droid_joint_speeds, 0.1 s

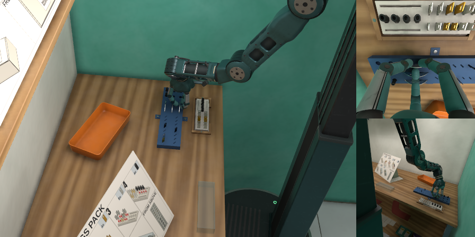R joints 13 20 56 -40 -85 -74, 437 -156 41, 0 0 -100, 38 92 0, 16, tips 0 -16 153, 14 8 153, -14 8 153. Torso joints 845. Base. Camera 266 1198 1292, 9 -71 -70, -98 -19 6

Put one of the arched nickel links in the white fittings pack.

[0.00, 0.00, -0.04, 0.00, 0.04, 0.03, 0.97, 0.000, 0.015, 0.000, -0.010, -0.005, 0.000, 0.010, -0.005, 0.000, 0.000, 0.000, 0.000, 0.00]
